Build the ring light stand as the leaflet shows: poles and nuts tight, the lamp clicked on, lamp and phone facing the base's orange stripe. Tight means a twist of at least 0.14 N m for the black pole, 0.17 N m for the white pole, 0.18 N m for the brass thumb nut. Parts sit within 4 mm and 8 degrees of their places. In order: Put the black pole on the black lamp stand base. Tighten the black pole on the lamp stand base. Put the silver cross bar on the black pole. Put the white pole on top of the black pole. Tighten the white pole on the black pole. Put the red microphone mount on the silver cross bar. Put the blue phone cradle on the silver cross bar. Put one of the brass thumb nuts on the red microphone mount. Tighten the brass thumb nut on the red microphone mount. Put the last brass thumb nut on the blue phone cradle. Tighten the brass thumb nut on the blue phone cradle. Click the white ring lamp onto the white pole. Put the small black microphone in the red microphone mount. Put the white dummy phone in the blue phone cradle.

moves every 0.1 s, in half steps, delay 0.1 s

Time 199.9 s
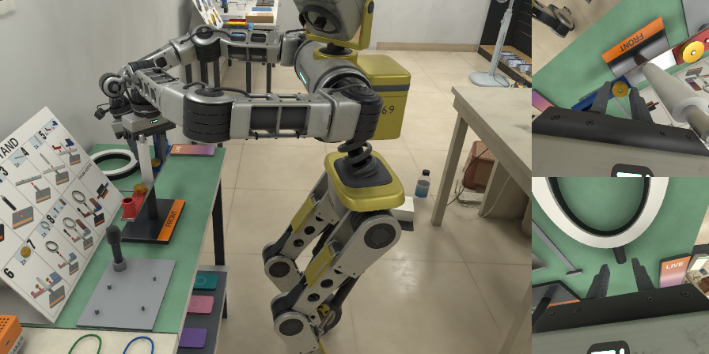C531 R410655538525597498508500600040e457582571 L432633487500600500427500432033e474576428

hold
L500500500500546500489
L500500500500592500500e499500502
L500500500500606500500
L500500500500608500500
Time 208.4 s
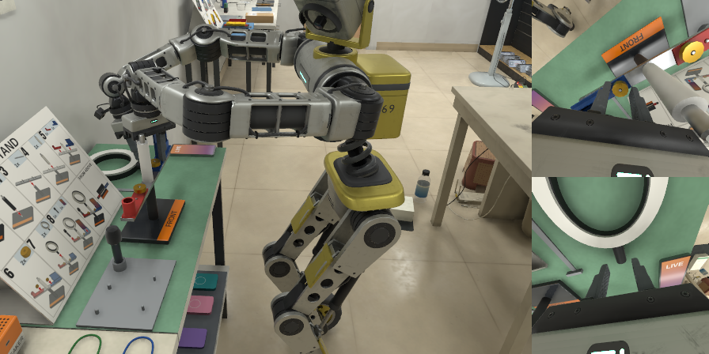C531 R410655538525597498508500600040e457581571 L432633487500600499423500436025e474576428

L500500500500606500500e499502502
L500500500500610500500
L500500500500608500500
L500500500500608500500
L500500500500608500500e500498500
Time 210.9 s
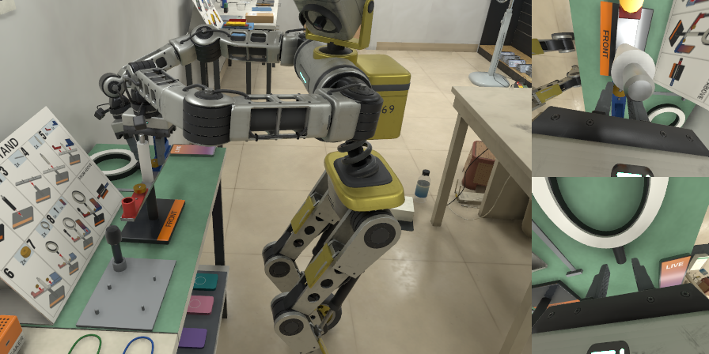C531 R410655538525597498508500600040e457582571 L432633487500600500404500530025e474577428

L500500500500600500500e499500502
L500500500500562500500
L500500500500516500510
L500500500500460500508
L500500500500412500500
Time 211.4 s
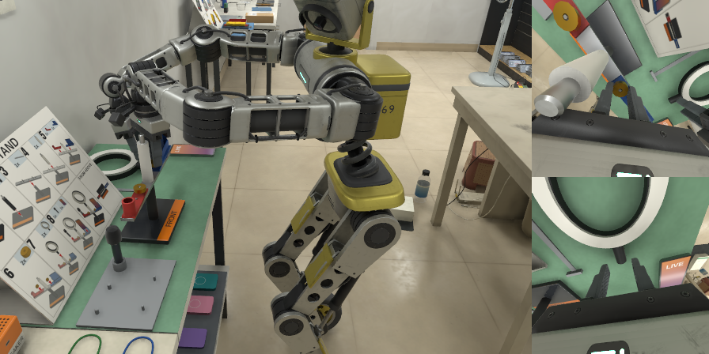C531 R410656538525597498508500600040e457582571 L432633487500600500433500574035e474578428

L500500500500394500500
L500500500500392500500e500490503
L500500500500392500500
L500498500500392500500
L500498500500392500500
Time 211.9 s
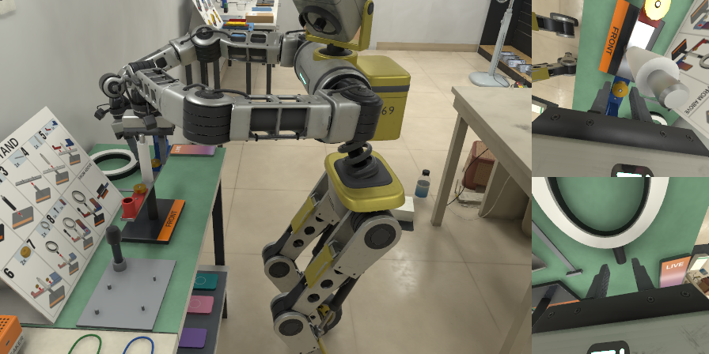C531 R410656538525597498508500600040e457582571 L432633487500600500401500484033e474577428

L500500500500398500500e501494498
L500502500501436498500
hold
L500500500500498500500
hold
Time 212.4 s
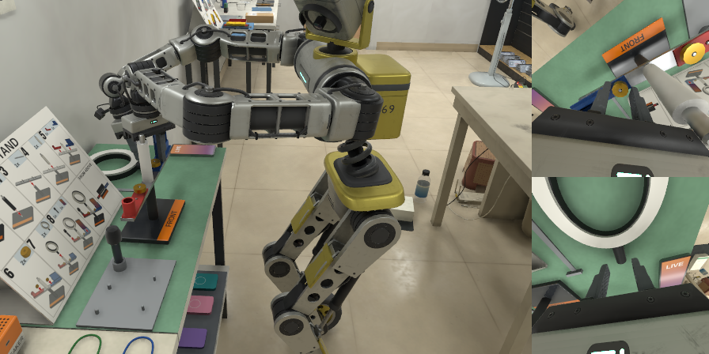C531 R410656538525597498508500600040e457582571 L432633487501600500427500432033e474576428

L500500500500508500489
L500500500500546500500
L500500500500586500500e500502500
L500500500500604500500
L500500500500608500500
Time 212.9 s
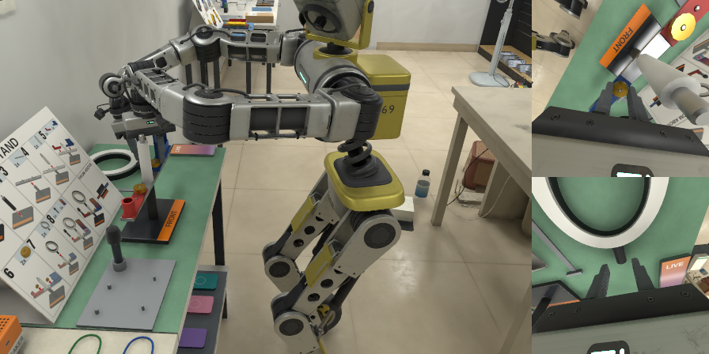C531 R410656538525597498508500600040e457582571 L432633486500600500405500469025e474577428

L500500500500608500500e500500500
L500500500500608500500
L500500500500608500500
L500500500500602500500
L500500500500564500500
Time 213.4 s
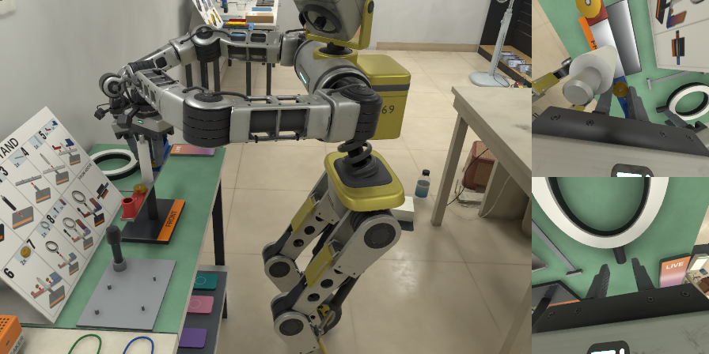C531 R410656538525597498508500600040e457582571 L432633486500600500424500565025e474578428

L500500500500516500510
L500500500500458500508e501494498
L500500500500412500500
L500498500500394500500e501494498
L500500500500392500500
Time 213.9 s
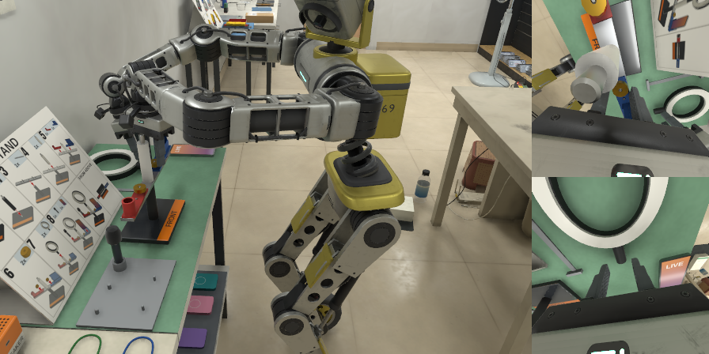C531 R410655538525597498508500600040e457581571 L432633486500600500410500544033e474578428

L500500500500392500500e500490503
L500500500500392500500
L500498500500392500500
L500498500500400500500
L500502500500436500500
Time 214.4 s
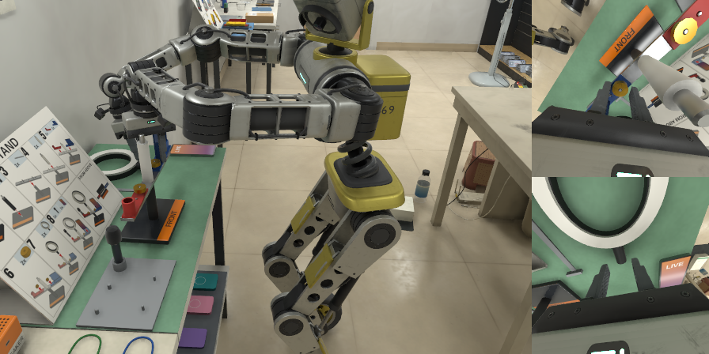C531 R410655538525597498508500600040e457582571 L432633487500600500416500446033e474576428

L500502500500482500488
L500500500500532500500e501496498
L500500500500570500500
L500500500500586500500
L500500500500588500500e499500502
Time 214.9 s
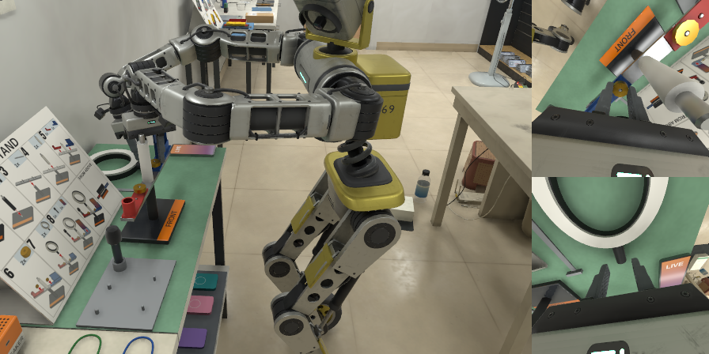C531 R410655538525597498508500600040e457582571 L432633487500600500408500460025e474576428

L500500500500586500495
L500500500500582500500
L500500500500552500500
L500500500500520500500
hold
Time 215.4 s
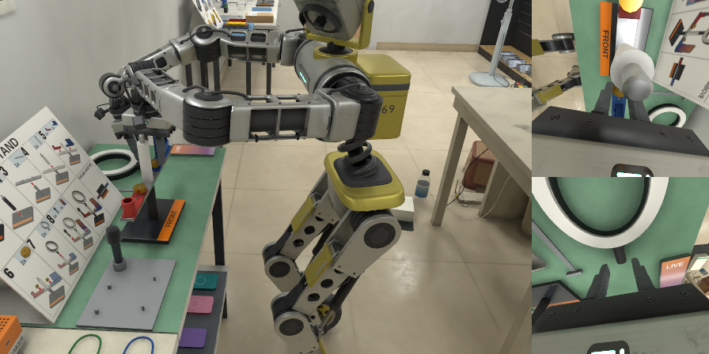C531 R410655538525597498508500600040e457582571 L432633487500600500402500521027e474577428

hold
L500500500500538500500
L500500500500568500500
L500500500500550500500
L500500500500518500500
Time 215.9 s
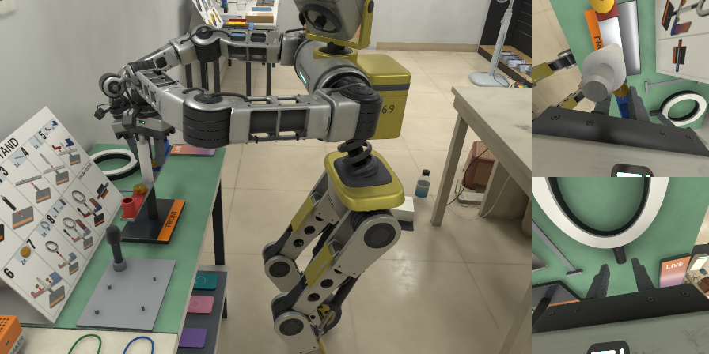C531 R410656538525597498508500600040e457582571 L432633487500600500413500550026e474578428

hold
L500500500500500500500
L500500500500506500500
L500500500500536500500e501496498
L500500500500562500500
